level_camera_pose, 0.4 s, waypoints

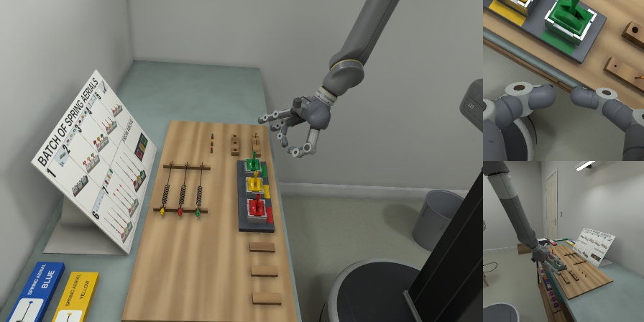R 186 623 897, -48 86 -20, -48 -6 88, 15, tips 0 -20 158, 30 125 157, 0 17 160, -30 118 163. Base. Camera 708, 5 60 80, 100 -8 0
R546656474452586480452494588015t500500500i500500500m500500500r500500500 B500500500

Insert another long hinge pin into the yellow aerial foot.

R529660496494600498451499587015i500499501m500501500r500507494
